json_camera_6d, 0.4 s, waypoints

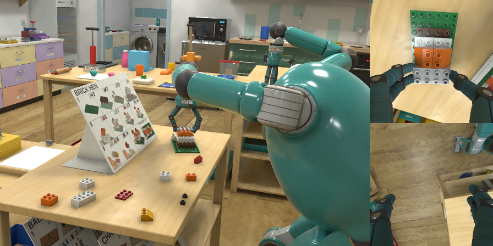R 373 -157 1728, -6 96 27, -39 23 -89, 126, tips 0 -75 146, 12 74 147, -12 74 147. L 0 22 1609, -6 95 29, -99 -2 -15, 57, tips 0 38 145, 12 -36 146, -12 -36 146. Base. Camera 1251, 5 -96 -28
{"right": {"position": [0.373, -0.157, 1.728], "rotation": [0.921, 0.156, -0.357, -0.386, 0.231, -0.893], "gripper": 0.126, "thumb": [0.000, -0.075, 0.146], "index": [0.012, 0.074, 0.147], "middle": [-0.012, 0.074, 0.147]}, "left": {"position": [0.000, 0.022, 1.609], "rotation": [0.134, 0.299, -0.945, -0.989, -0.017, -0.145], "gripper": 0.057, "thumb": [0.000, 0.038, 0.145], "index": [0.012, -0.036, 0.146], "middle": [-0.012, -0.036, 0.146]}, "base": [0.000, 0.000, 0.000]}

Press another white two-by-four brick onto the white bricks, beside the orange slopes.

{"right": {"position": [0.372, -0.157, 1.729], "rotation": [0.921, 0.155, -0.358, -0.386, 0.230, -0.893], "gripper": 0.126, "thumb": [0.000, -0.075, 0.146], "index": [0.012, 0.074, 0.147], "middle": [-0.012, 0.074, 0.147]}, "left": {"position": [0.000, 0.020, 1.609], "rotation": [0.133, 0.289, -0.948, -0.990, -0.014, -0.143], "gripper": 0.063, "thumb": [0.000, 0.042, 0.145], "index": [0.012, -0.040, 0.146], "middle": [-0.012, -0.040, 0.146]}, "base": [0.000, 0.000, 0.000]}
